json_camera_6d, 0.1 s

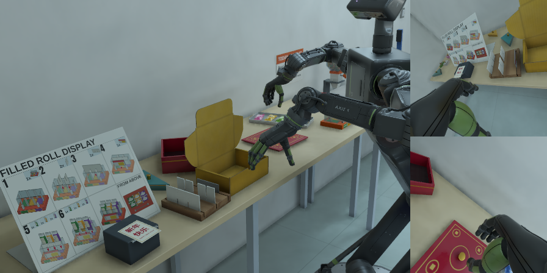R 311 -150 1989, 4 94 33, -74 -20 64, 47, tips 15 16 124, 21 78 125, 4 78 125, -12 78 122, -27 81 109. L 201 79 1315, 5 94 34, 100 -4 -3, 96, tips 15 12 123, 21 -106 124, 4 -106 125, -13 -107 122, -28 -104 102. Base. Camera 740, -5 -94 -34
{"right": {"position": [0.311, -0.150, 1.989], "rotation": [-0.666, 0.273, -0.694, -0.745, -0.195, 0.638], "gripper": 0.047, "thumb": [0.015, 0.016, 0.124], "index": [0.021, 0.078, 0.125], "middle": [0.004, 0.078, 0.125], "ring": [-0.012, 0.078, 0.122], "little": [-0.027, 0.081, 0.109]}, "left": {"position": [0.201, 0.079, 1.315], "rotation": [0.015, -0.345, 0.938, 0.999, -0.039, -0.030], "gripper": 0.096, "thumb": [0.015, 0.012, 0.123], "index": [0.021, -0.106, 0.124], "middle": [0.004, -0.106, 0.125], "ring": [-0.013, -0.107, 0.122], "little": [-0.028, -0.104, 0.102]}, "base": [0.000, 0.000, 0.000]}

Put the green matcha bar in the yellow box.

{"right": {"position": [0.311, -0.150, 1.989], "rotation": [-0.666, 0.275, -0.693, -0.745, -0.196, 0.638], "gripper": 0.047, "thumb": [0.015, 0.016, 0.124], "index": [0.021, 0.078, 0.126], "middle": [0.004, 0.078, 0.125], "ring": [-0.012, 0.079, 0.122], "little": [-0.027, 0.081, 0.109]}, "left": {"position": [0.201, 0.080, 1.315], "rotation": [0.015, -0.346, 0.938, 0.999, -0.040, -0.031], "gripper": 0.096, "thumb": [0.015, 0.012, 0.123], "index": [0.021, -0.106, 0.124], "middle": [0.004, -0.106, 0.125], "ring": [-0.013, -0.107, 0.122], "little": [-0.028, -0.104, 0.102]}, "base": [-0.003, -0.015, 0.017]}
